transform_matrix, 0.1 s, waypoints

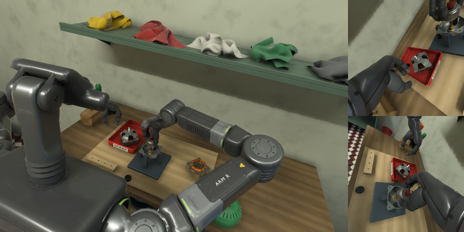R 452 -34 148, 0 -2 -100, 49 87 -2, 34, tips 14 20 125, 23 69 125, 6 71 126, -10 43 56, -22 42 50. L 502 199 124, 0 0 -100, -82 57 0, 22, tips 15 -28 124, 24 -65 125, 6 -65 125, -10 -40 66, -22 -39 60. Base. Camera -126 -300 711, 79 24 -56, 36 -93 11
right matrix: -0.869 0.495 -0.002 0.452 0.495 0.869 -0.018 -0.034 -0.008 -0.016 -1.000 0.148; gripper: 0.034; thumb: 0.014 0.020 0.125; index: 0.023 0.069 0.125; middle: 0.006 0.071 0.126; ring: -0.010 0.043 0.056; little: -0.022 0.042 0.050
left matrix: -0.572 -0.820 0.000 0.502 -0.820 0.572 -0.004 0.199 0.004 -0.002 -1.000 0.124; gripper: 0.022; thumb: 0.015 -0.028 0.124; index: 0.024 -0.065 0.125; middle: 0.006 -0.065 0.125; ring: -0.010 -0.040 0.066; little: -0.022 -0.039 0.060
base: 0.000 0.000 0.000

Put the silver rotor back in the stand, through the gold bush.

right matrix: -0.869 0.495 -0.001 0.452 0.495 0.869 -0.018 -0.034 -0.008 -0.016 -1.000 0.143; gripper: 0.020; thumb: 0.017 0.044 0.119; index: 0.022 0.057 0.122; middle: 0.006 0.059 0.122; ring: -0.011 0.042 0.056
left matrix: -0.562 -0.827 0.002 0.502 -0.827 0.562 0.000 0.199 -0.001 -0.001 -1.000 0.124; gripper: 0.023; thumb: 0.015 -0.027 0.124; middle: 0.006 -0.066 0.125; little: -0.021 -0.039 0.059
base: 0.001 0.000 -0.001
